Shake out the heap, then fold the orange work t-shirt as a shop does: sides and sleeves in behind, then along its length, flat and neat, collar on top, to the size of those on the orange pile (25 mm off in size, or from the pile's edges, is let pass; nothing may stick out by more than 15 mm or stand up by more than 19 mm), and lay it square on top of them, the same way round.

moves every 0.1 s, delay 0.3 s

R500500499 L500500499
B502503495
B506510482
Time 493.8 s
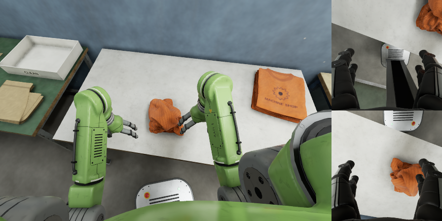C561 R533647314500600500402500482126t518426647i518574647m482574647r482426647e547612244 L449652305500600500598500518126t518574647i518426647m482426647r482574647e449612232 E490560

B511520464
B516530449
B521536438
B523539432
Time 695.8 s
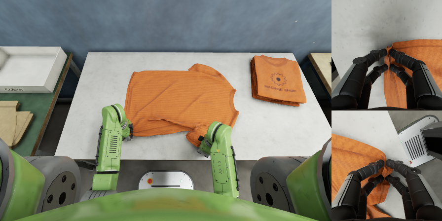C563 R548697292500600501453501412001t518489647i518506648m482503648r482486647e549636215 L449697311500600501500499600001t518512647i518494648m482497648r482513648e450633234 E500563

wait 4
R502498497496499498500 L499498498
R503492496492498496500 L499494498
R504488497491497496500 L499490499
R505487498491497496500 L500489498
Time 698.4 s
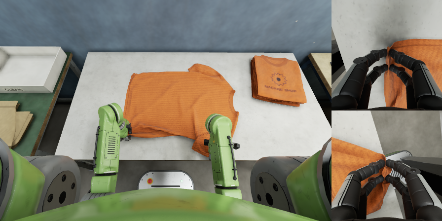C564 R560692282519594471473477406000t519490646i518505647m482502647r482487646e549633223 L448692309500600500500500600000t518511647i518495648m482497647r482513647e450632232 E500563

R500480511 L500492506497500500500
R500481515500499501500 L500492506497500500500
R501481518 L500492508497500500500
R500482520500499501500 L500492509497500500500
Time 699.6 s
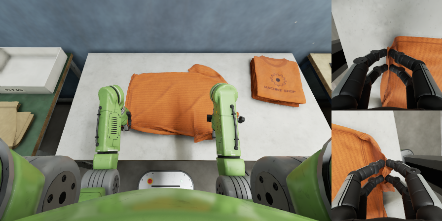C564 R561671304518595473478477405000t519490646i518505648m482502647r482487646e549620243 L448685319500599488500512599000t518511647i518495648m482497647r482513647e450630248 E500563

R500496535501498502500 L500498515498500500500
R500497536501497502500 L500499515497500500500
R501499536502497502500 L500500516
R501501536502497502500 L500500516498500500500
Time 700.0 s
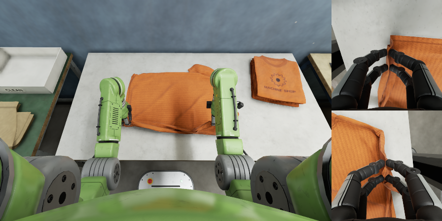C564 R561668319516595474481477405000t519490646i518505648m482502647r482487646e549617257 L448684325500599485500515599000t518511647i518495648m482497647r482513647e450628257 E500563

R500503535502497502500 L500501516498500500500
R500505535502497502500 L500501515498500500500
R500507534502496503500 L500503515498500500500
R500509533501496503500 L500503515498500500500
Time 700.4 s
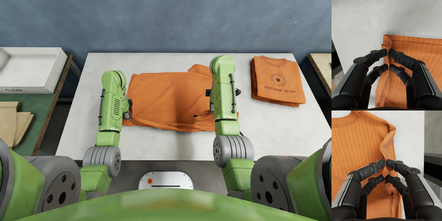C564 R561668334514596475486477404000t519490646i518505648m482502647r482487646e550617271 L448684332500598481500519598000t518511647i518495648m482497647r482513647e449627265 E500563

R499510531501496503500 L500504514497500500500
R500512529502496503500 L500504513
R500514527503496503500 L500505512498500500500
R500515525503496503500 L500505510498500500500
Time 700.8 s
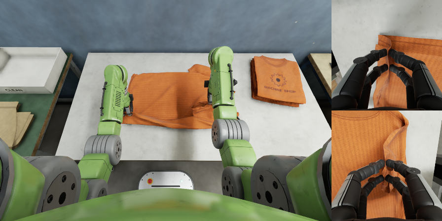C564 R561672349511596476492477403000t519490646i518505648m482502647r482487646e550618285 L448686338500597477500523597000t518511647i518495648m482497647r482513647e449625274 E500563

R500516523502496504500 L500506510498500500500
R500517520502496504500 L500507509498500500500
R500519518502496504500 L500507508498500500500
R500520515502495504500 L500507506498500500500
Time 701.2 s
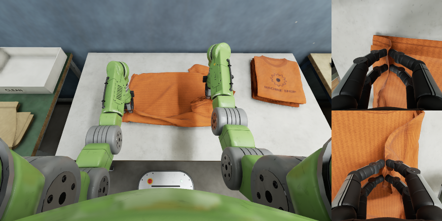C564 R561678361508597478498478402000t519490646i518505648m482502647r482487646e551617295 L448688343500596473500527596000t518511647i518495648m482497647r482513647e449623282 E500563

R500520512502495504500 L500507505498500500500
R500521508503495504500 L500507503497500500500
R500521505503495504500 L500507502
R500520502502495504500 L500507501498500500500
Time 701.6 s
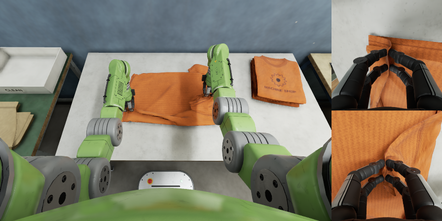C564 R561686368504598479506479402000t519490646i518505647m482502647r482487646e553614303 L448692347500595470500530595000t518511647i518495648m482497647r482513647e449622288 E500563

R500511500
hold
R500499499
R500499498
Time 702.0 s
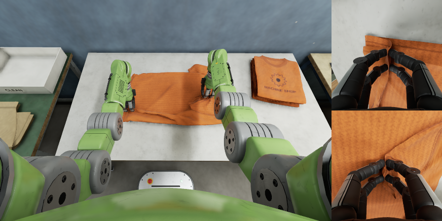C564 R560695371500598482513482403000t519490646i518505647m482502647r482487646e554612307 L448695348500594466500534594000t518511647i518495648m482497647r482513647e449621292 E500563

hold
hold
L500500499
R500498498
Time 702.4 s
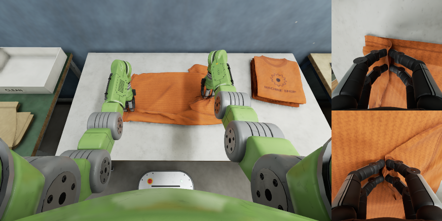C564 R560695371500598482513482403000t519490646i518505647m482502647r482487646e554612308 L448695348500594466500534594000t518511647i518495648m482497647r482513647e449620293 E500563

R501498497
hold
hold
hold
hold
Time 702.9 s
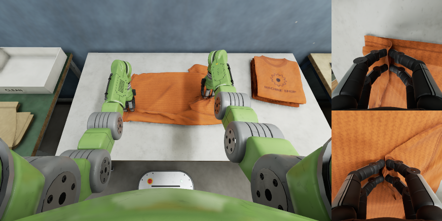C564 R561695371500598482513482403000t519490646i518505647m482502647r482487646e554613307 L448695348500594466500534594000t518511647i518495648m482497647r482513647e449621293 E500563

Rt499527483i500459468m500462469r500539474 Lt500471482i500541467m500539468r500460473
Rt499509493i500483487m500486488r500519489 Lt500490493i500517487m500515488r500481489
Rt499486500i500515498m500518499r500491499 Lt500513499i500485498m500483498r500509499
Rt499478501i500528500m500530500r500480501 Lt500522501i500473500m500471500r500521501
Rt500475502i500533501m500532501r500475502 Lt500525502i500468501m500468501r500526502
Rt500488501i500519501m500519501r500485501 Lt500512501i500482501m500481501r500516501
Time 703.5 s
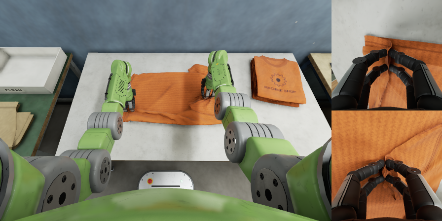C564 R561695371500598482513482403000t519489645i518505646m482504646r482488645e554613307 L448695348500594466500534594001t518511645i518494646m482495646r482512645e449621293 E500563

Rt500498500i500506500m500506500r500495500 Li500494500m500494500r500505500
Lt500499500
Ri500499500m500499500 Lm500501500r500499500
hold
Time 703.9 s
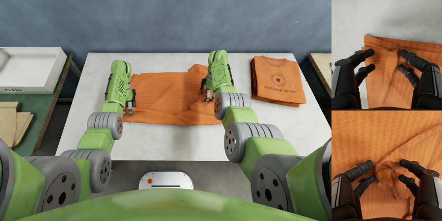C564 R561695371500598482514482403053t518465646i518534646m482534646r482466646e554613307 L448695348500594466500534594052t518534647i518466647m482466646r482534647e449621293 E500563

L499500499
hold
R499499499501500500500 L500500500
R499499501503499500500 L500499503
R500498503504499500500 L500499505
R500498504504500500500 L500499506
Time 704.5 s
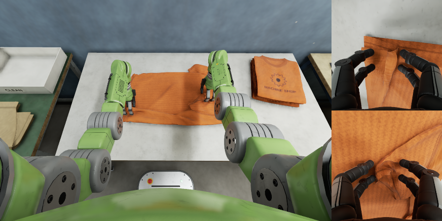C564 R561695371500598482514482402051t518467646i518534646m482533646r482466646e554613307 L448695348500594466500534594051t518533647i518467647m482467647r482533647e449621293 E500563

R500499503504500500500 L500499506
R500500503505500500500 L500498506
R500498506505501500500 L500498509
R500495509505502500500 L501497516
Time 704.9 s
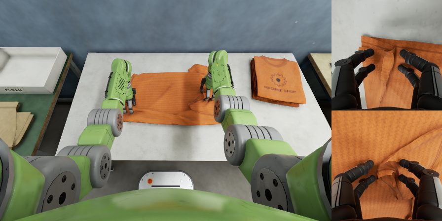C564 R561695373500599487514487402051t518467646i518534646m482533646r482467646e554614305 L448695350500594466500534594051t518533647i518467647m482467647r482533647e449619295 E500563

R500493513506503500500 L502496522
R500494514506504500500 L501496524
R500487512505504500500 L501488521503500500500
R500474508503505500500 L502473516509501500500
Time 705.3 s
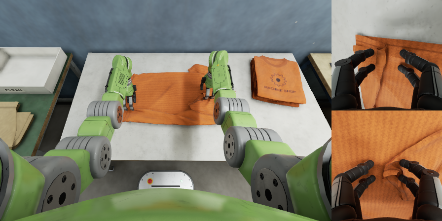C564 R561694377500600494512495401051t518467646i518534646m482533646r482467646e554616304 L448695356500594466500534594051t518533647i518467647m482467647r482533647e449616301 E500563

R499464504501506500500 L503462511513501500500
R499461502500506500500 L503457509515500500500
R499469501500505500500 L503466507512500500500
R500485501 L502483503
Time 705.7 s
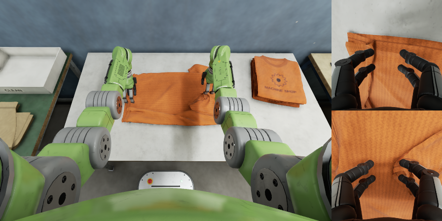C564 R561687381500600500506500400051t518467646i518534646m482533646r482467646e554615303 L449688364500596473501527596051t518533647i518467647m482467647r482533647e449610306 E500563

hold
hold
hold
hold
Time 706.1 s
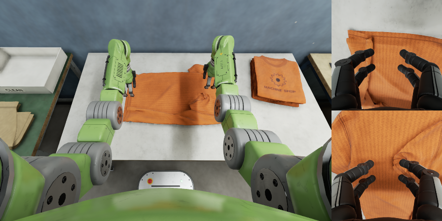C564 R561677383500600500500500400051t518467646i518534646m482533646r482467646e554613306 L450677369500599486501514599051t518533647i518467647m482467647r482533647e450614300 E500563

L499498497
R500497497 L499498496
hold
hold
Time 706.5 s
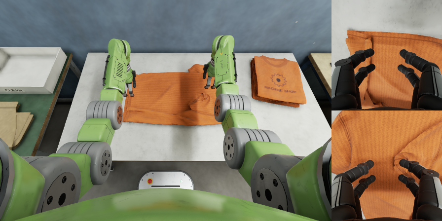C564 R561677383500600500500500400051t518467646i518534646m482533646r482467646e554613305 L450677368500599486501514599051t518533647i518467647m482467647r482533647e450613299 E500563

hold
B501500500
B507497500
B516494500
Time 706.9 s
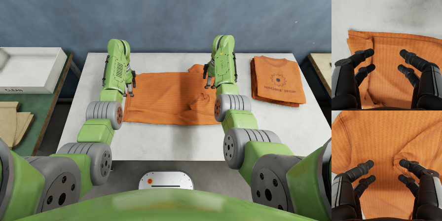C564 R561677383500600500500500400051t518467646i518534646m482533646r482467646e554613305 L449677368500599486501514599051t518533647i518467647m482467647r482533647e450614299 E500563

B526490500
B535487500
B542484500
R501502501 L501500502500500500500 B546483500
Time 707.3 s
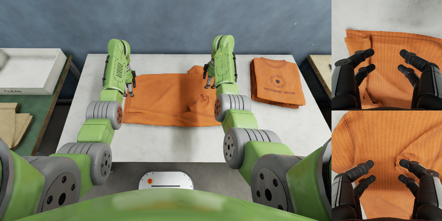C563 R561676384500600501500501400051t518467646i518534646m482533646r482467646e554613306 L450677369500599486501514599051t518533647i518467647m482467647r482533647e450614300 E500563

B547482500
B546483500
B542484500
B536486500
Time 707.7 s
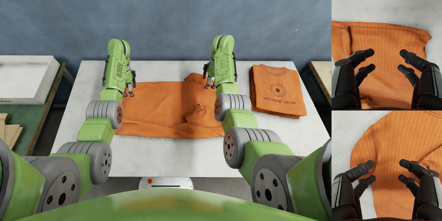C564 R560677383500600500500500400051t518467646i518534646m482533646r482467646e553612303 L449677368500599486501514599051t518533647i518467647m482467647r482533647e449613297 E500563

B528489500
B518493500
B508497500
hold
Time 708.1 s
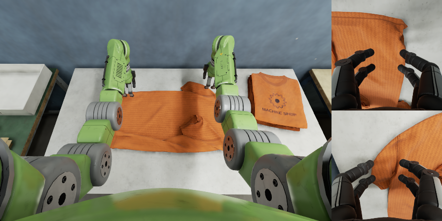C564 R560677382500600500500500400051t518467646i518534646m482533646r482467646e553613302 L449677367500599486501514599051t518533647i518467647m482467647r482533647e449614296 E500563

hold
hold
L500500500
hold
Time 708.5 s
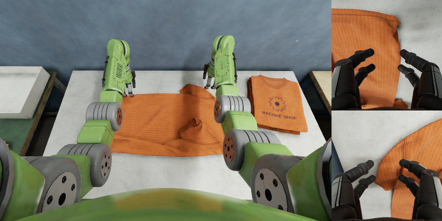C564 R560677382500600500500500400051t518467646i518534646m482533646r482467646e554613304 L449677367500599486501514599051t518533647i518467647m482467647r482533647e449614298 E500563

hold
hold
hold
hold
